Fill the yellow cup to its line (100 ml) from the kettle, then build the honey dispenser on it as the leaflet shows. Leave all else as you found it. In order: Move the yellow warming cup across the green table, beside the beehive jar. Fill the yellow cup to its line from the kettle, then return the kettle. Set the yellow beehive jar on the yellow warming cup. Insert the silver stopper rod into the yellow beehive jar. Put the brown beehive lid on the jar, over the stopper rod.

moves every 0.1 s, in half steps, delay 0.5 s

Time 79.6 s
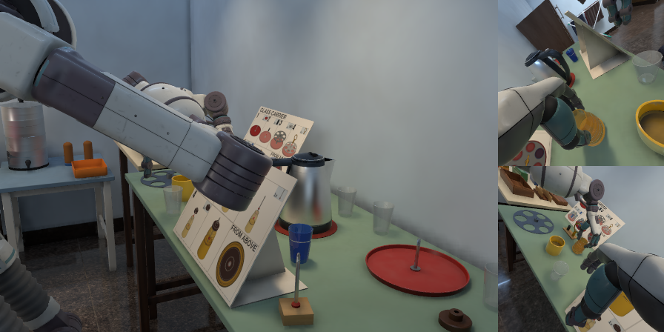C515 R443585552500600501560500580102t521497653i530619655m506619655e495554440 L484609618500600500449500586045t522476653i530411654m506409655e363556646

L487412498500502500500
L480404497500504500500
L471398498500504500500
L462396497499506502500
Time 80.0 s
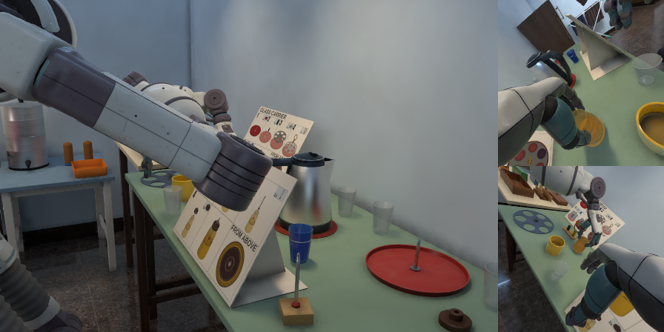C515 R443585552500600501560500580102t521497653i530619655m506619655e495554440 L484605618500600500449500586045t522477653i530411655m506410655e363554647

L445402497499510502500
L429418495499514502500
L415452494499520502500
L405486494499524502500e422416517
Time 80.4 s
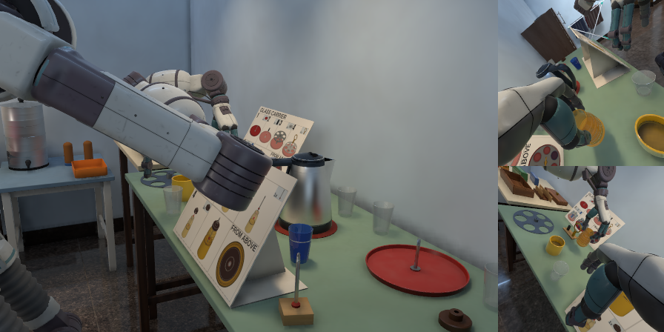C515 R443585552500600501560500580102t521497653i530619655m506619655e495554440 L481588618500600501450500587045t522477653i530411655m506410655e361546651

L410518493499522502500e422388517
L424540495499516502500e436366515
L438556496499510502500e456372509
L452566497499508502500e476408505
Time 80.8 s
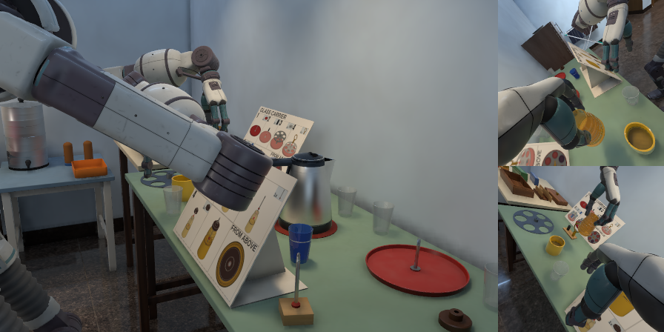C515 R443585552500600501560500580102t521497653i530619655m506619655e495554440 L471568617500600501456499590045t522477653i530411655m506410655e354534655

L468566499
L483556500
L494540501
L497522500
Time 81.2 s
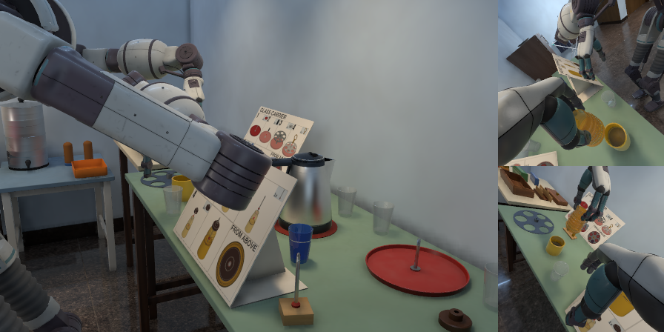C515 R443585552500600501560500580102t521497653i530619655m506619655e495553440 L453570616500600501469499595045t522477653i530411655m506410655e339512659

hold
L500498500
hold
hold
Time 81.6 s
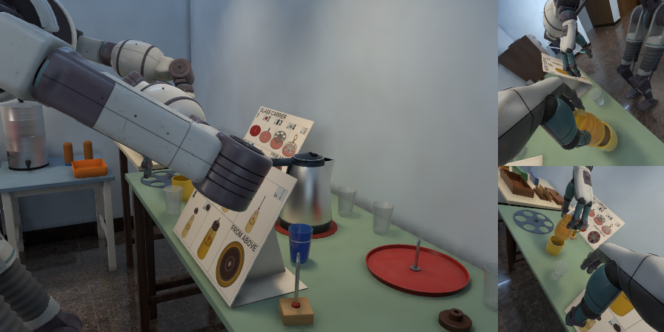C515 R443585552500600501560500580102t521497653i530619655m506619655e495554440 L446582615500600500472500596045t522477653i530411655m506410655e336501659

L500504500
L498510499
L497512498
L494510498
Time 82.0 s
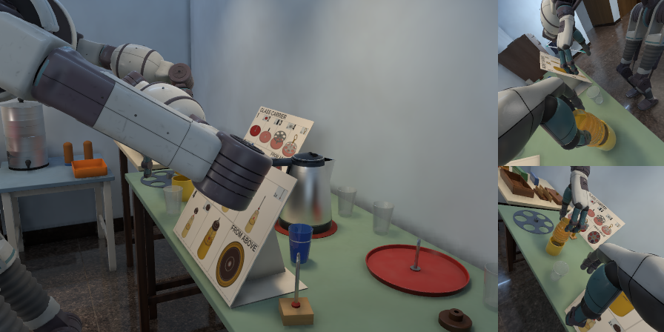C515 R443585552500600501560500580102t521497653i530619655m506619655e495554440 L445585616500600500472500596045t522477653i530411655m506410655e336503659

L496510499
L497510498
L500512497
L500510500
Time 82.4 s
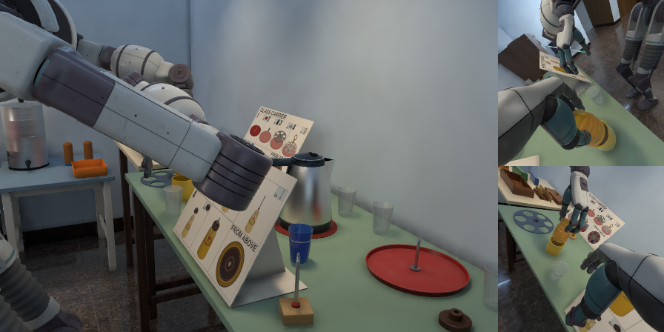C515 R443585552500600501560500580102t521497653i530619655m506619655e495554440 L445586615500600500472500596045t522477653i530411655m506410655e336504659

L500512500
L500510500
L500512500
L500510500
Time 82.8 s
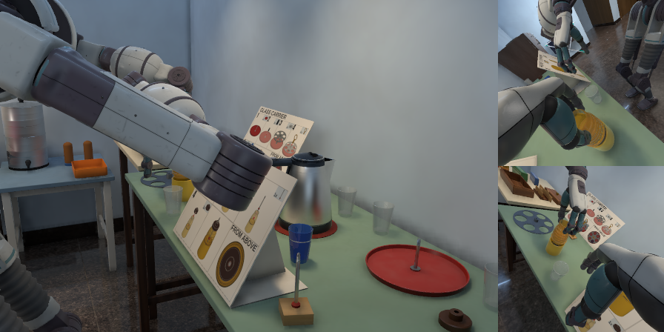C515 R443585552500600501560500580102t521497653i530619655m506619655e495554440 L444589615500600500472500596045t522477653i530411655m506410655e336503659

L500512500
L500510500
L500512500
L500510500
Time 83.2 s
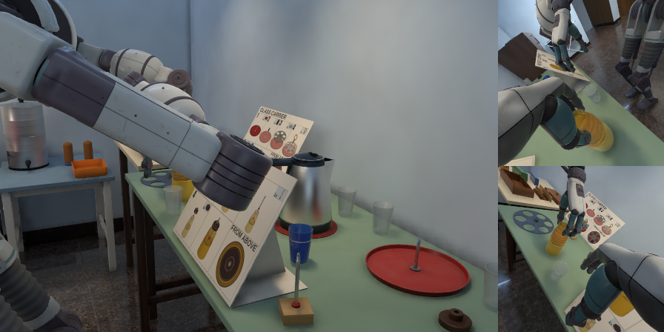C515 R443585552500600501560500580102t521497653i530619655m506619655e495554440 L444591615500600500472500596045t522477653i530411655m506410655e336506659

L500500500
hold
hold
hold
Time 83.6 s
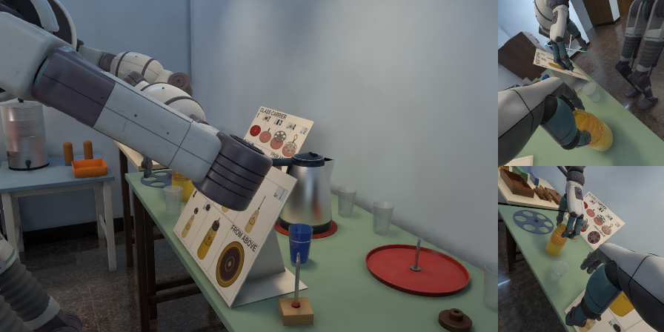C515 R443585552500600501560500580102t521497653i530619655m506619655e495554440 L444593615500600500472500596045t522477653i530411655m506410655e336508659

hold
hold
Lt502483497i499510498
Lt501492499i499504499m500503499
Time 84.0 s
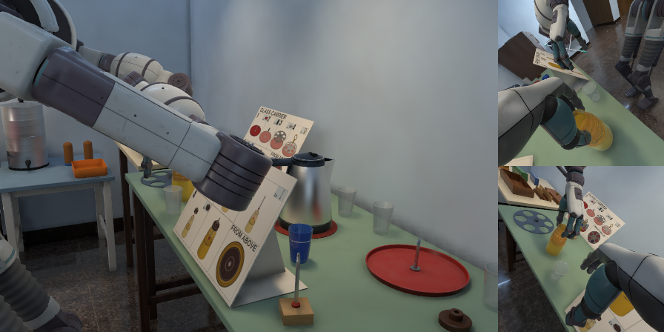C515 R443585552500600501560500580102t521497653i530619655m506619655e495554440 L445594615500600500472500596045t522477653i530412655m506410654e336509659

Lt500501500i501500500m500499500
Li500499500
Lm500499500
Lt500500499i500499500m500499500
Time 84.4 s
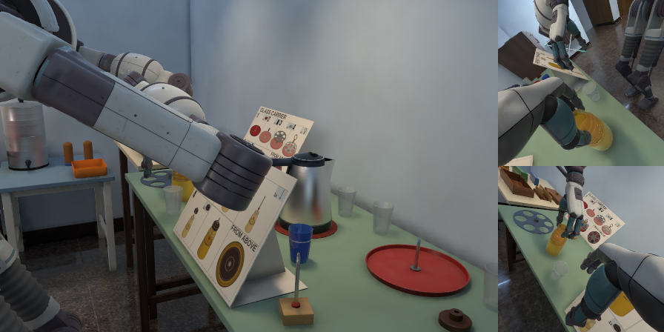C515 R443585552500600501560500580102t521497653i530619655m506619655e495554440 L445594615500600500472500596045t522477653i530412655m506410654e336509659

Lt500501500i500498500m500498500
Lt500505500i500493500m500495500
Lt500507500i500490500m500493500
Lt500504500i500493500
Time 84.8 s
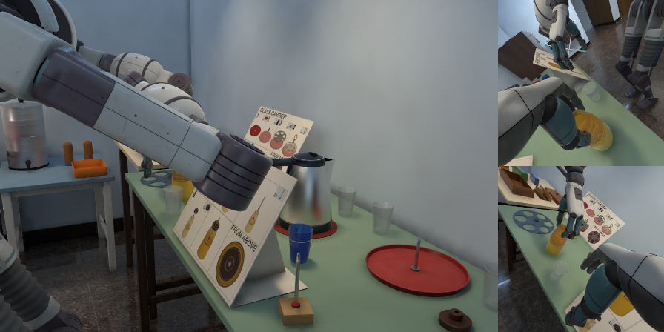C515 R443585552500600501560500580102t521497653i530619655m506619655e495554440 L445594615500600500472500596048t522479653i530411655m505409655e336509659

Lt500501500
Lt500499500
hold
L500488500t500502500i500496500m500496500
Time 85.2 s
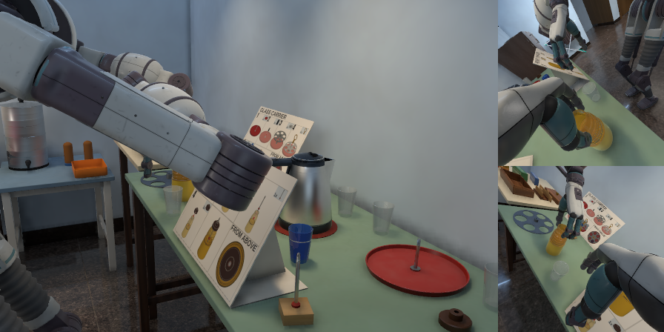C515 R443585552500600501560500580102t521497653i530619655m506619655e495554440 L445594615500600500472500596053t522481653i530408655m505407655e336509659

L500472500t500505500i500494500m500493500
L500452500t500505500
L500440500
L500442500
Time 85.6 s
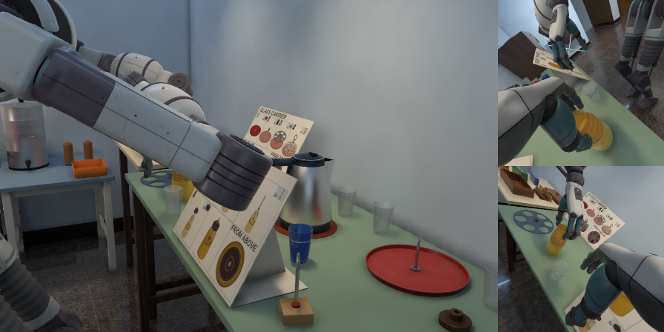C515 R443585552500600501560500580102t521497653i530619655m506619655e495554440 L445594615500600500472500596063t521484653i530401655m505401655e336509659

L498454499
L498474499
hold
hold
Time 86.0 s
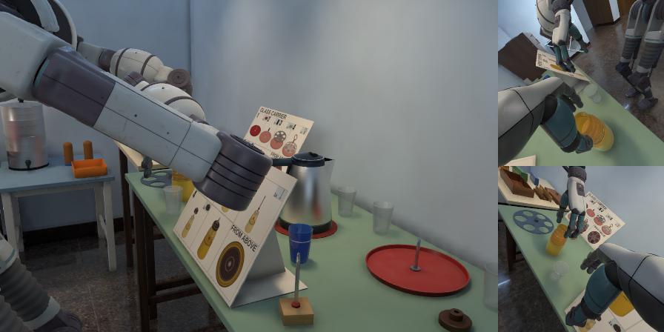C515 R443585552500600501560500580102t521497653i530619655m506619655e495554440 L445589615500600500472500596072t521488653i530396655m505395655e336503659

L500500503
hold
Ri500501500m500497499
Rt500497500i497504500m500475494
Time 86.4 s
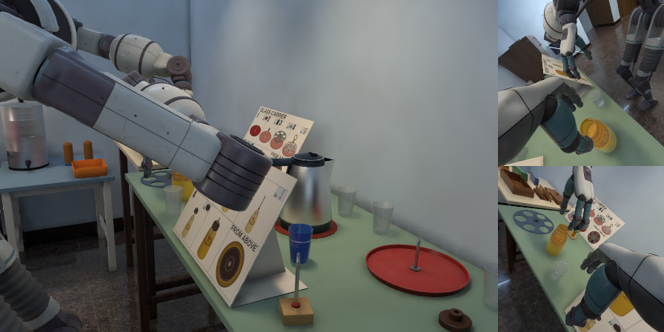C515 R443585552500600501560500580102t521497653i530619655m506619655e495554440 L444579615500600501472499596074t521489653i530395655m505394655e336492660

Rt500493500i494508499m500451476
Rt500491499i493508498m501446454
Rt500493498i495506498m502463452
Rt500496499m502484468
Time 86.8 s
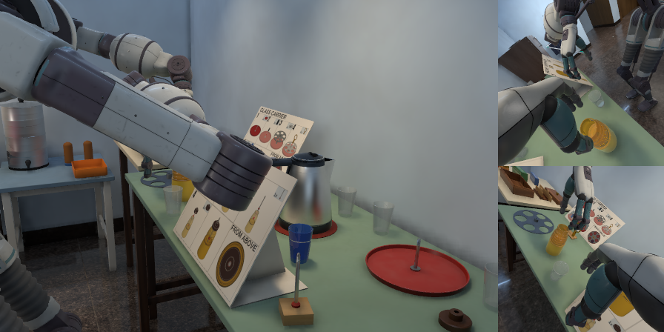C515 R443585552500600501560500580102t521497653i530619655m506619655e495554440 L444579615500600500472500596074t521489653i530395655m505394655e336492660

hold
Rt500499500m501498492
Rm500499494
hold
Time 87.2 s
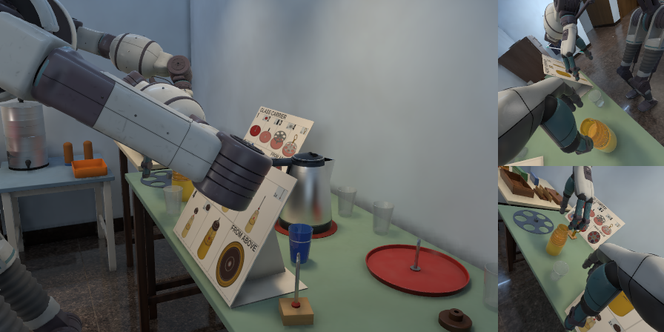C515 R443585552500600501560500580088t521490653i524627654m506571630e495554440 L444579615500600500472500596074t521489653i530395655m505394655e336492660

Rm500500498
hold
hold
hold
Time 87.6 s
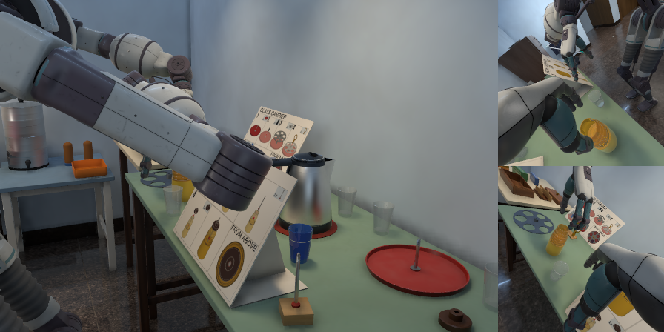C515 R443585552500600501560500580086t521486652i522630653m508555598e495554440 L444579615500600500472500596074t521489653i530395655m505394655e336492660

hold
R503482502t500503501i499490502 L498498516500498500500
R506458505500502500500t500506501i499486502 L495496536500496500500
R511430508t500509501i500485501e518464529 L493494562500492500500
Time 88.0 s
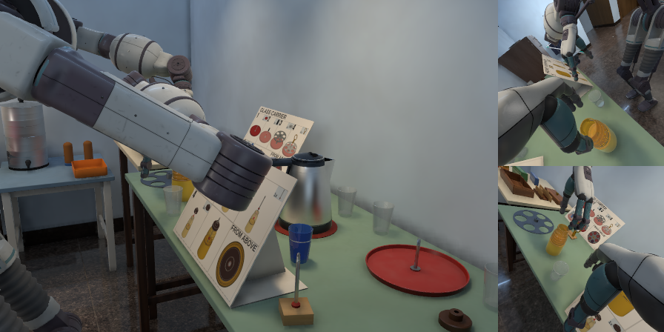C515 R443585552500600501560500580086t521486652i522630653m509554593e495554440 L444579615500600500472500596074t521489653i530395655m505394655e336492660

R513412512500502500500t500511500i500488500e523452537 L490494580498488499500
R518396513500504500500t500511500i500490500e525442541 L490492597498484499500
R524390511t500511500i500490500e523436537 L488492606500484500500
R539396501498504499500t500511500i500489500e533414512 L487494608502484501500
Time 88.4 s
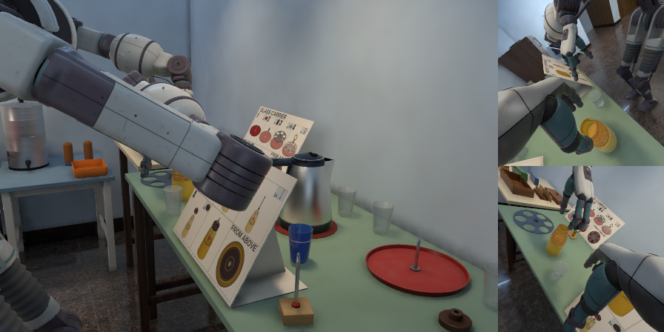C515 R443584552500600501560500580084t521486652i522628653m509554593e495553441 L444579616500600500472500596074t521489653i530395655m505394655e337490660

R557408490498504499500t500511500i500489500e538396479 L488492606503484500500
R578430473499508502500t500511500i500489500e529418442 L489492599503486500500
R593454459499510502500t500511500i501489500e513456415 L490492587500488500500
R601476448500510500500t500511500i501495500e501482398 L492496564502490501500
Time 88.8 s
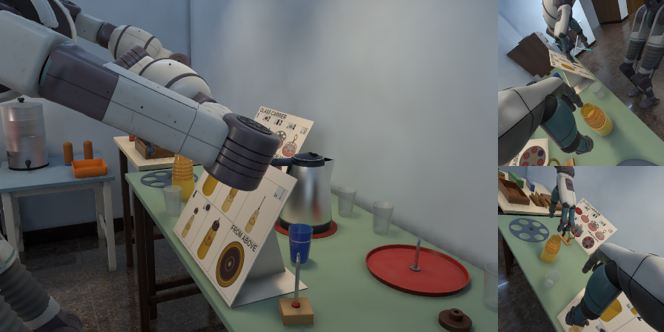C515 R446566554500600501562499578062t521499653i521609654m509554593e499544447 L443577631500600499464501593074t521489653i530395655m505394655e336477658

R604488448500508500500t500510500i501496500e496490392 L497496545502492501500
R602494446500508500500t500510500i500496500e490494396 L498498523
R602494446500508500500t501500500e487492400
R600494443500508500500t500498500i499500500e483492402
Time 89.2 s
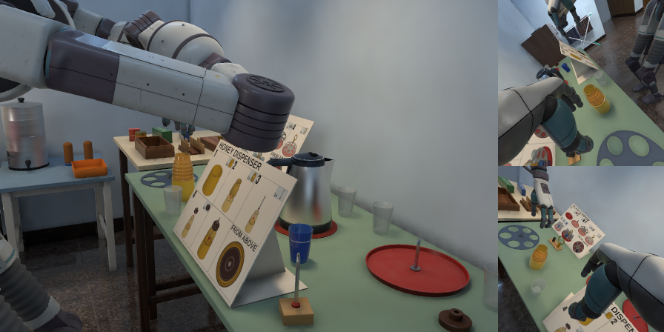C515 R457547553500600501565500576042t521512653i521596654m509554593e506527444 L440576653501600500454501589074t521489653i530395655m505394655e334473657

R598498436500508500500t500501500i500499500e479492404
R591500431500508500500t499504500e474500408
R588500426500510500500t500505500i500499500e467512413
R581504418500510500500t500504499i500496499m500500499e461510411
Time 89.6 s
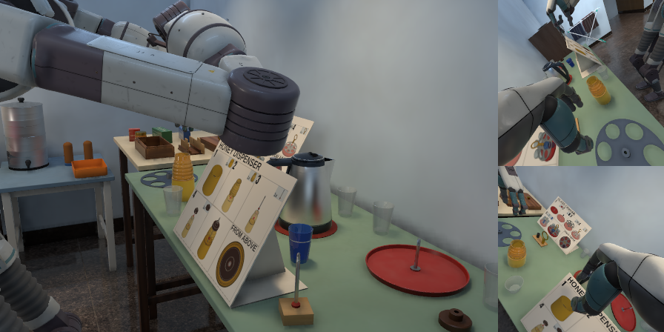C515 R478544542500600500569500572026t521525653i522589654m509554593e505524423 L439575664500600499449501586074t521489653i530395655m505394655e334474657

R576510412500508500500t500501500i500500501m499500500e458500406
R567512407501508498500t500502500i500498500m499500500e455492404
R560512403501508498500t500506499i500495499m500500498e449492405
R551514398500508500500t500500501i500501500m500500501e443490405
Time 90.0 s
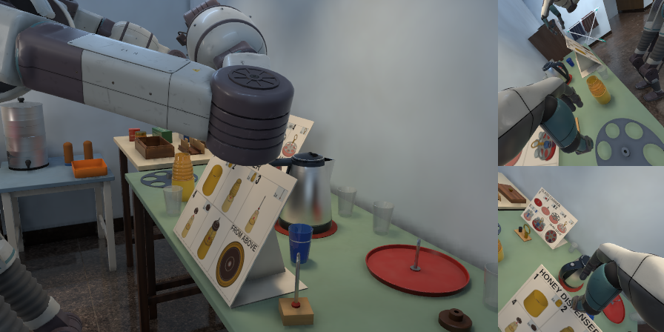C515 R498543529499600500573500568024t521526653i522587655m509554593e501523403 L439575664500600500449500586074t521489653i530395655m505394655e334474657

R546518395500508500500t500498500i500502500e436486405
R538522391498508499500m500500502e432482407
R534522391500508500500e427480411
R531522391500508500500e425474414
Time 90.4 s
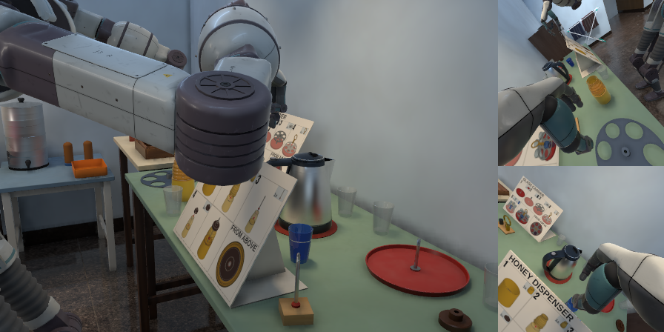C515 R514545511499600501577500563021t522529653i522586655m508554592e492523384 L439575664500600500449500586074t521489653i530395655m505394655e334474657

R531522391500508500500
R531524391500508500500
R531524391500508500500
R529532394500510500500
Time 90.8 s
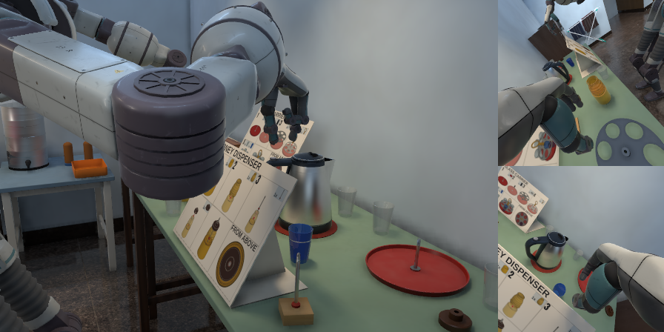C515 R523548490500600501581500559020t521529653i523586655m508554593e479521364 L439575664500600500449500586074t521489653i530395655m505394655e334474657

R527540400500510500500
R520548413500508500500
R516554425
R511562438500502500500
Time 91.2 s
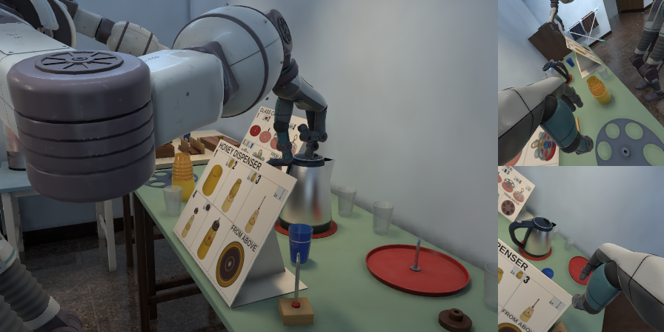C515 R529553467500600501584500554021t521529653i523586654m508554593e463515348 L439575664500600500449500586074t521489653i530395655m505394655e334474657

R509568447
R503574455500502500500
R500578463
R498580469500502500500
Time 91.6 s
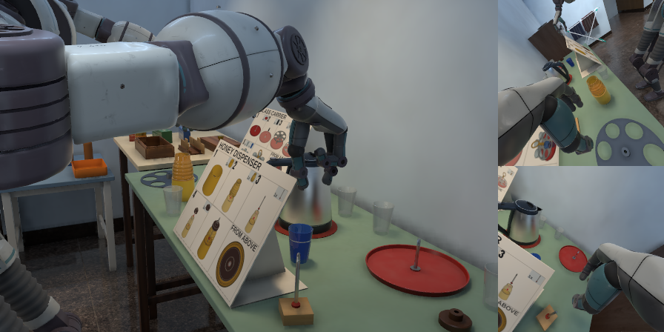C515 R535560446500600501587500549021t521529653i523587654m508554593e449510337 L439575664500600500449500586074t521489653i530395655m505394655e334474657

R496578475498502499500
R497566480
R497548488
R499526494
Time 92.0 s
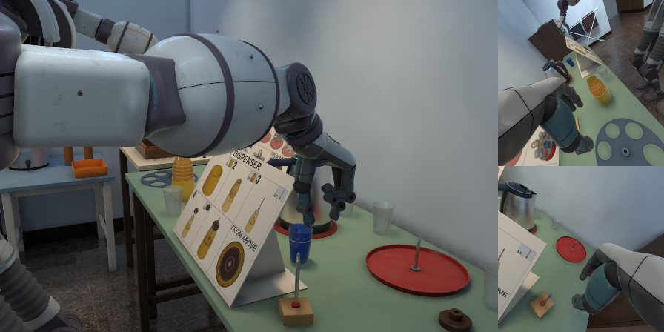C515 R536574435499600501588500548021t521529653i523587654m508554593e442507333 L439575664500600500449500586074t521489653i530395655m505394655e334474657

hold
R500500500
hold
R499500502t500501500
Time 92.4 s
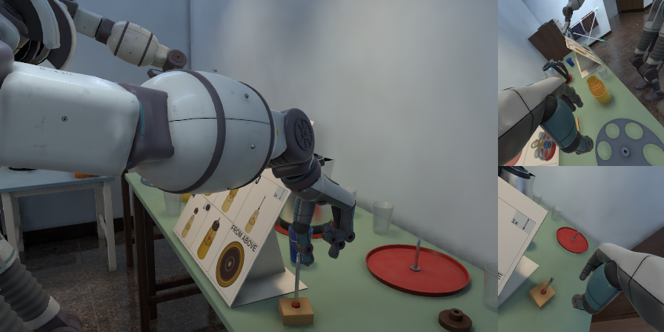C515 R536589429500600500588500547021t521529653i523587654m508554593e440509332 L439575664500600500449500586074t521489653i530395655m505394655e334474657

R494504511t500504500i500496500
R489512524e511506506
R483518537t500504500
R481520543t500503500i500496500
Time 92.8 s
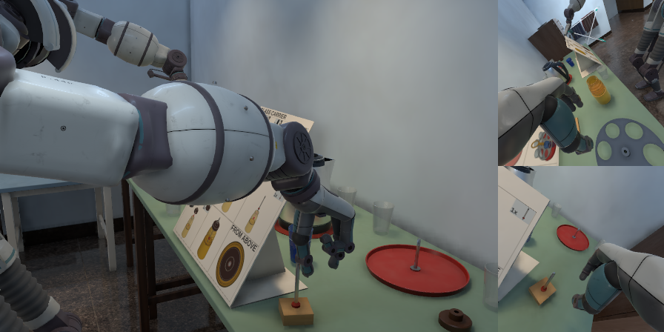C515 R536592429500600500588500547021t521529653i523587654m508554593e440509332 L439575664500600500449500586074t521489653i530395655m505394655e334474657

R476522542t500503500
R479520539t500503500i501496500
R483514532i500498500
R488512523i500497500m500500499
